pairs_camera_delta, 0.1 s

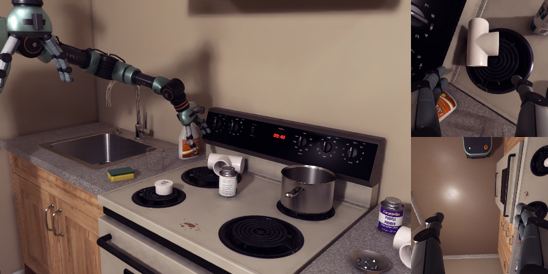R -369 -128 850, -2 96 26, 67 -18 72, 126, tips 0 -75 146, 12 74 147, -12 74 147. L -21 8 1601, 44 81 37, -34 54 -77, 118, tips 0 68 146, 12 -67 147, -12 -67 147. Camera 584, 1 -96 -26

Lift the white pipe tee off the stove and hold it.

R: position x=+0 y=+0 z=+0 rotation rx=+0.0 ry=+0.0 rz=-0.1 | L: position x=+11 y=+17 z=+13 rotation rx=-1.0 ry=+1.7 rz=-2.3 grip=-17 thumb thumb_x=+0 thumb_y=-9 thumb_z=+0 index index_x=+0 index_y=+11 index_z=+0 middle middle_x=+0 middle_y=+11 middle_z=+0
